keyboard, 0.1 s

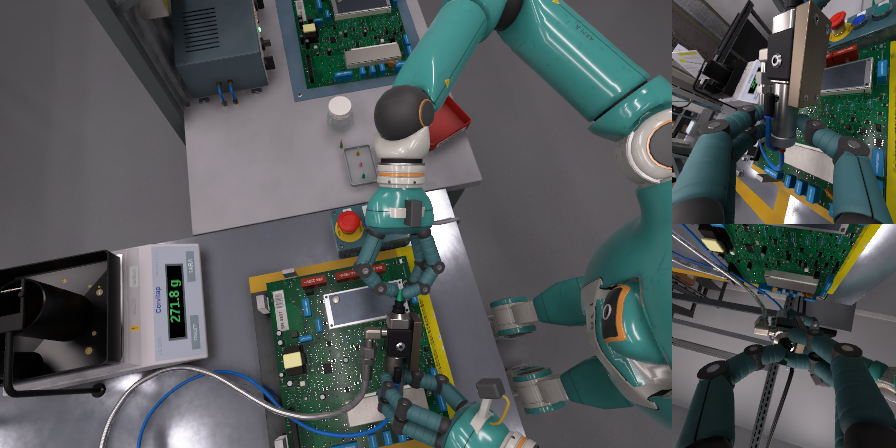R 67 544 103, -2 50 -87, 95 28 14, 2, tips 0 -7 130, 12 13 146, -12 10 132. L 67 597 -5, -74 45 50, 66 65 38, 22, tips 0 20 145, 12 -19 146, -12 -19 146. Camera 737, -2 93 35, 100 3 0

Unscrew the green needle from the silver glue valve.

R> a1 r1 q4 j7 x2 L> x15
